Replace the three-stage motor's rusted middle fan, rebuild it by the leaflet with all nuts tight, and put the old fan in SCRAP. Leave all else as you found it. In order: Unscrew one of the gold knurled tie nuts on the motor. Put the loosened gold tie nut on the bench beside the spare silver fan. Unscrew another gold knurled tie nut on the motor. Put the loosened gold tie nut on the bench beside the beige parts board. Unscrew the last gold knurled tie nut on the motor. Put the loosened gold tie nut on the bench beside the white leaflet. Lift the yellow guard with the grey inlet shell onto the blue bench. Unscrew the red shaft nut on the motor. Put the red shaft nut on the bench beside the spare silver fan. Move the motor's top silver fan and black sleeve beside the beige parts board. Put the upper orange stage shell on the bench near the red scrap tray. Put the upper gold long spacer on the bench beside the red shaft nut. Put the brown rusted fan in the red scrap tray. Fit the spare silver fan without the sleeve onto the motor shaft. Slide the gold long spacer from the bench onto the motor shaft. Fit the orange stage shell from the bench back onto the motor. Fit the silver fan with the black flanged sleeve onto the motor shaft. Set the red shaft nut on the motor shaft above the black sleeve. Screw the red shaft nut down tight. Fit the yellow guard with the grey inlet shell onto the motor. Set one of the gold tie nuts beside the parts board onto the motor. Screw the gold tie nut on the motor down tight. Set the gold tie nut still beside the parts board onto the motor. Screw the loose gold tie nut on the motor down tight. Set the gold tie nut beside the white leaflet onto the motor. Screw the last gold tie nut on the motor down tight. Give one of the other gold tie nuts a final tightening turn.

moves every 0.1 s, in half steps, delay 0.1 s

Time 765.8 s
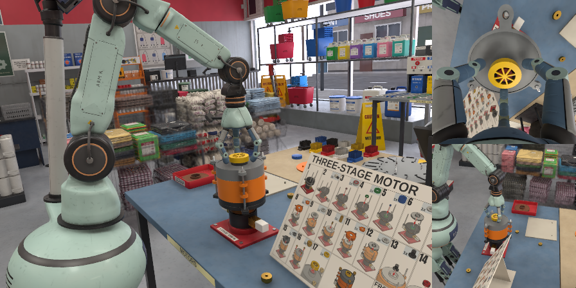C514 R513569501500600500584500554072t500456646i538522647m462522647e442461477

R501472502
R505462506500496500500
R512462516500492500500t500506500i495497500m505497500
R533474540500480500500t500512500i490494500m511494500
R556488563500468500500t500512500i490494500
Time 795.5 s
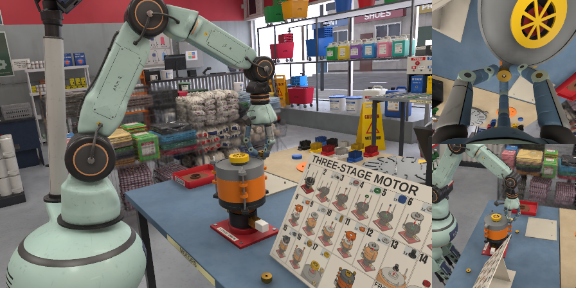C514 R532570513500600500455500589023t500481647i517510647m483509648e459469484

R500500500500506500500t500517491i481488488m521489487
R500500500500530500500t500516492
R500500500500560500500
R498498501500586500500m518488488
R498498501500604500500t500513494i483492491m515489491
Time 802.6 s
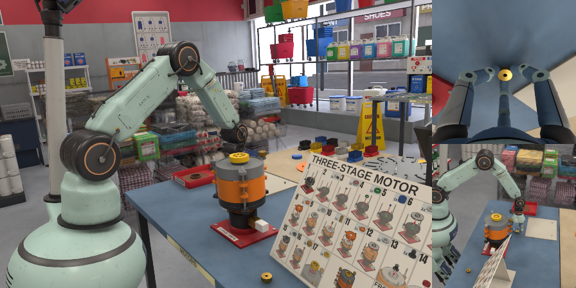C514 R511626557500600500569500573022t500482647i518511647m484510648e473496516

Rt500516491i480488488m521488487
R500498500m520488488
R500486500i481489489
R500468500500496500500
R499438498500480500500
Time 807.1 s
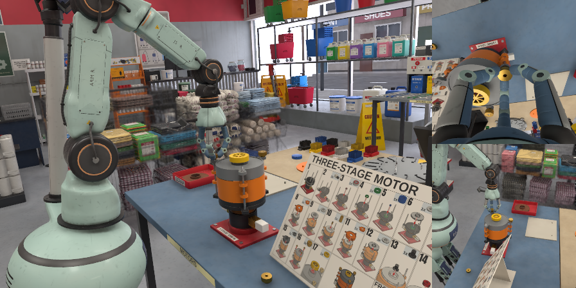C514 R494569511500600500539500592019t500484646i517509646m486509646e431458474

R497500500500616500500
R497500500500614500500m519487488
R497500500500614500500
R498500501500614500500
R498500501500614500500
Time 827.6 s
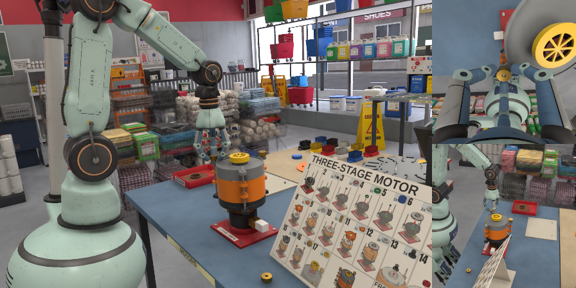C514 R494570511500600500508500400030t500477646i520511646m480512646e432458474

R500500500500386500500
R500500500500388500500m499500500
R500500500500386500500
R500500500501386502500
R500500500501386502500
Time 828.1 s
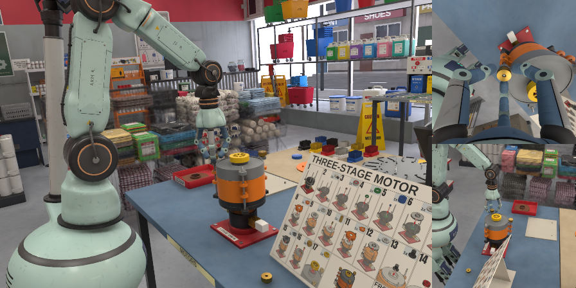C514 R494570511500600500595500468032t500476646i521512646m479512646e432458474

R500502500500386500500
R500502500500386500500
R500500500500388500500
R500500500500386500500
R500500500500386500500
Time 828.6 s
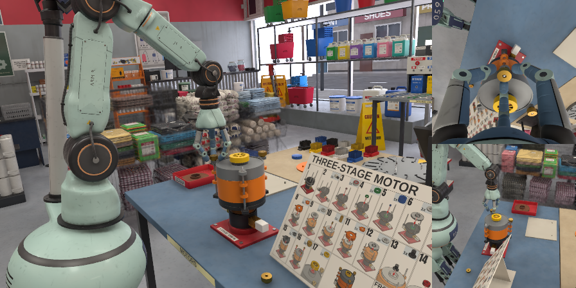C514 R494570511500600500580500560032t500476646i521512646m479512646e432458474

R500500500500388500500
R500500500500388500500
R500500500501388502500
R500500500501386502500
R500500500502388499500
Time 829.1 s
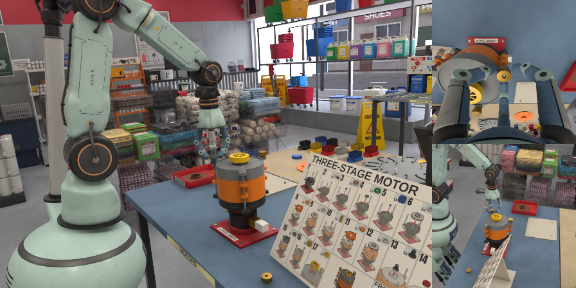C514 R494570511500600500485500599032t500476646i521512646m479512646e432458474

R500500500502388499500
R500500500500386500500
R500500500500386500500
R500500500500390500500t500505500i496498500m504498500
R500500500500406500500
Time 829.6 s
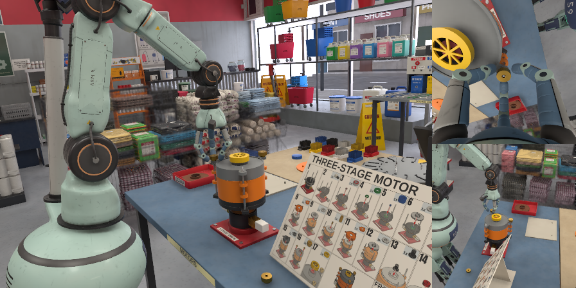C514 R494570511499600500406499534032t500476646i521512646m479512646e432458474

R500500500502426499500i496498500
R500500500502458499500t500505500i496498500m504498500
Rt500499500i496498500m504498500
R500500500500498500500t500499500i496497500m502499500
Rt500507497i493496497m507496497
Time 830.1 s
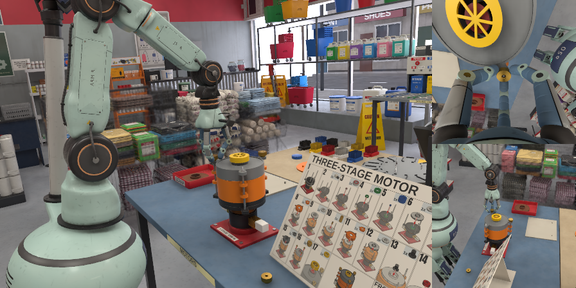C514 R494570511500600500402500479023t500480647i516510647m483510647e432458474

Rt500513494i487492492m514492492
R500500500500506500500t500515493i484490489m517491490
R500500500500530500500t500516492i481489488m519489488
R500500500500560500500m519489488
R500500500498586501500t500516492i480489488
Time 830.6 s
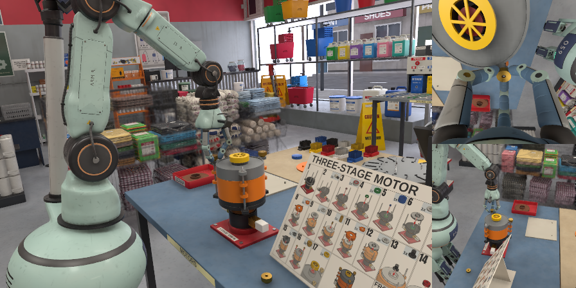C514 R494570511500600500400500495020t500482646i515508646m485509646e432458474

R500500500498602501500
R500498500500608500500t500517492i479489487m520488488
R500498500499610498500t500519490i476487484m523486485
R500500500500610500500t500521489i474486482m525485483
R500500500500610500500t500522488i473485481m527484481
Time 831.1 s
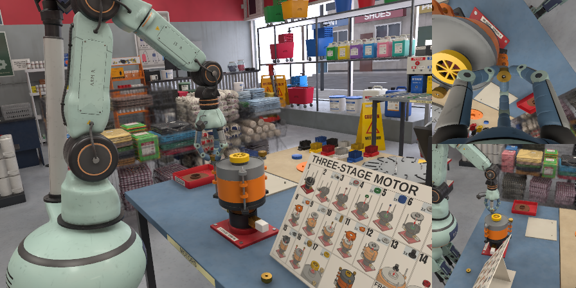C514 R494570511500600500449500586019t500482646i515509646m485509646e432458474

R500498500498610501500
R500498500498610501500
R500500500500612500500
R500498500500610500500
R500498500500610500500
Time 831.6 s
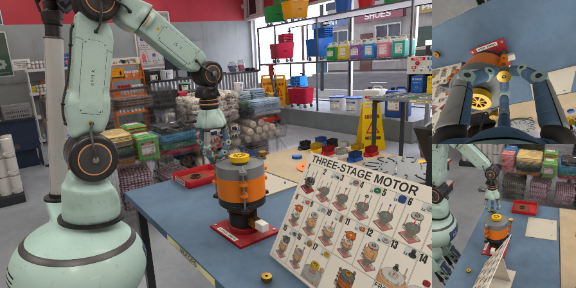C514 R494570511500600500548500588019t500483646i515509646m485510646e432458474

R500500500500612500500
R500498500500610500500
R500498500500608500500
R500500500500610500500
R500498500500610500500
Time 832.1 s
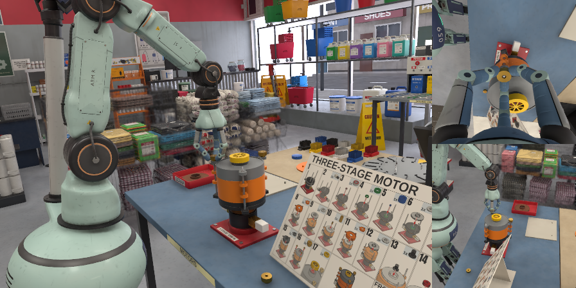C514 R494571512500600500600500502019t500483646i515509646m485510646e432458474

R500498500500598500500
R499500498500584500500t500519490i475487484m524485484
R499498498500566500500t500515493i480490489m519488489
R500498500500550500500i480490488m518488489
R500500500500538500500t500517491i476489485m521486486
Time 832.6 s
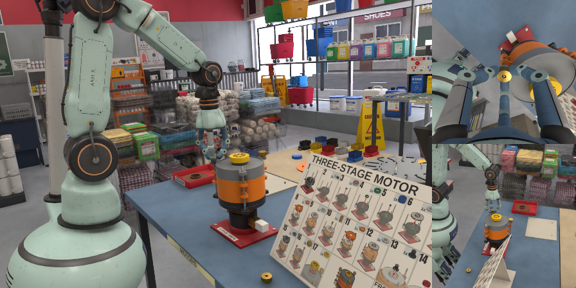C514 R494570512500600500577500436020t500482646i516509646m485510646e432458474

R500500500500528500500t500517491i478490486m520487487
R500500500500516500500t500519490i475488484m522485485
Rt500521489i473487482m524484483
Rt500522488i472487481m526483482
hold
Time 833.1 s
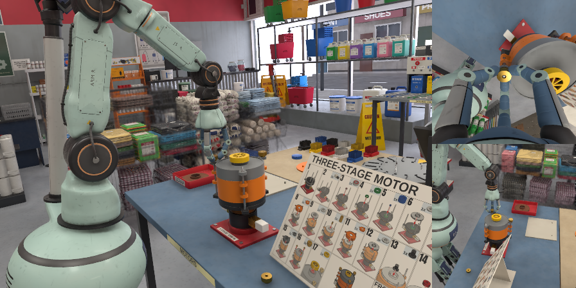C514 R494571512500600500567500426019t500483646i515509646m485510646e432458474

R499498498500504500500
R499498498498524501500
R500500500498546501500
R500500500500554500500
R499498498500548500500
R499498498500528500500
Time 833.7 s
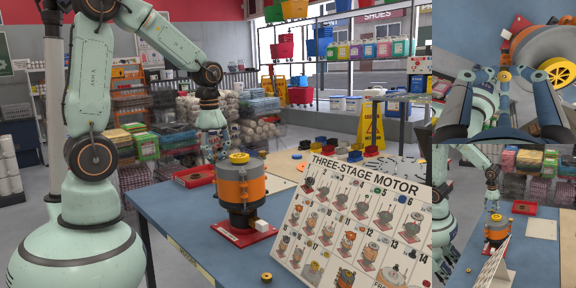C514 R494571512500600500545500411019t500483646i515509646m486510646e432458474

Ri471489481m524482482
hold
hold
R500500500500526500500
R500500500500550500500
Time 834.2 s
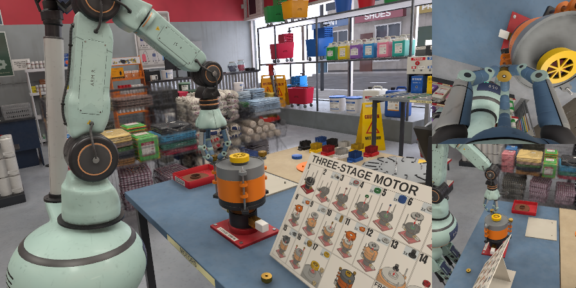C514 R494571512500600500534500406019t500483646i516508646m486510646e432458474

R500498500500554500500t501522488i470489481
R500498500500548500500
R499500498500528500500
Rt501522488m523480482
R499498498t501522488i469491481m522479482
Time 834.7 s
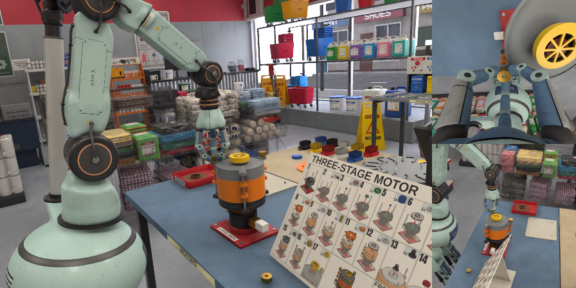C514 R494571512500600501495501400019t500483646i516507646m487512646e432458474

hold
R499500498498506501500t501525485i465490477m525477478
R499500498498532501500t501527483i463489474m528475475
R499498498500552500500t501527483i463489473
R497498500500540500500t501528483i466485474
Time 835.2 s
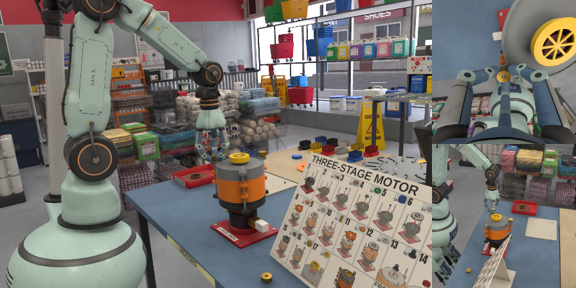C514 R494571511500600500478500402018t500483646i512511646m487512646e432458474

Rt501528482i469482475m527474474
Rt501528482i470481475
hold
R498498501500506500500
R498498501500532500500
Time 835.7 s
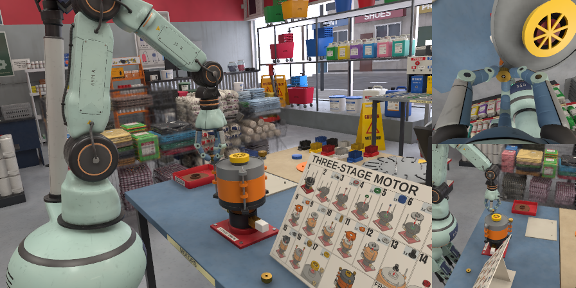C514 R494571511500600500467500406018t500482646i512512645m487512645e432458474

R498498501500554500500t501528482m526473474
R498498501500540500500
R498498501500516500500
Rt501529482i469482475m525472475
hold
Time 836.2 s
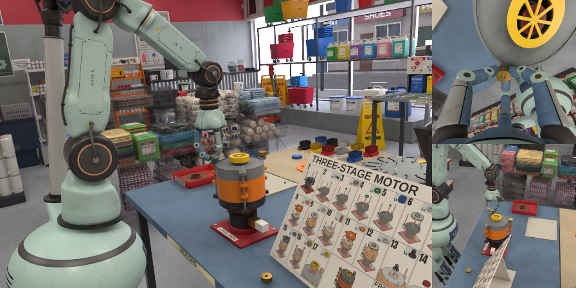C514 R494571511500600500442500418018t500482646i512511645m488512645e432458474

Rt501523487i476486483m523480481
Rt500508497i491495496m507492496
Rt500499500i501501500m499500500
Rt500497500i502501500m497501500
Rt500495500i503502500m496502500
Rt500494500i506502500m493501500
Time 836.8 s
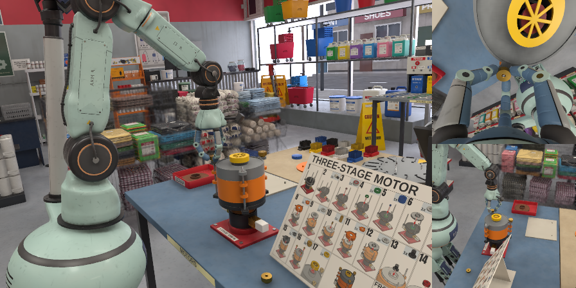C514 R493570511500600500442500418025t500478646i516512646m485513646e432458474

Ri508502500m493500501
Rt500498500i505501500
hold
Rm498500500
Ri500499500
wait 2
R500500500500458500500
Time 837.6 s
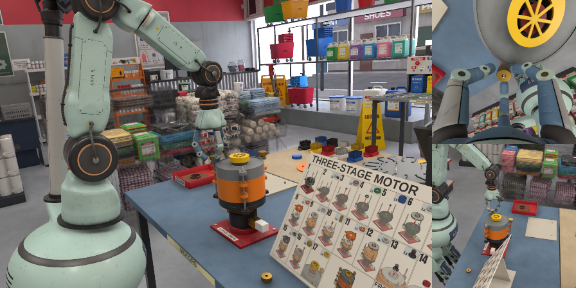C514 R493570511500600500442500418036t500474647i522513646m478513646e432458474

R500500500500416500500
R500500500500400500500
R500500500500400500500
R500500500500398500500
R500500500500400500500t500505500i497498500m503498500
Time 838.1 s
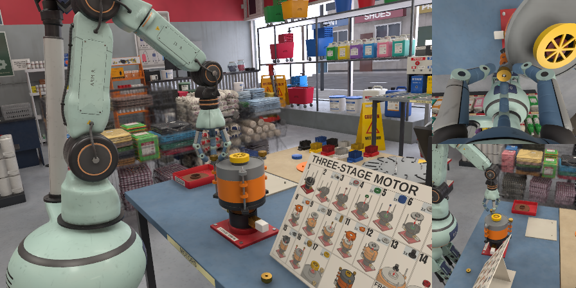C514 R493570511500600500508500400036t500474647i522513646m477513646e432458474

R500500500500400500500
R500500500501406502500t500505500i497498500m503498500
R500500500501442502500t500505500i497498500m503498500
R502500499500478500500t500505500i497498500m503498500
Rt500505500i497498500m503498500
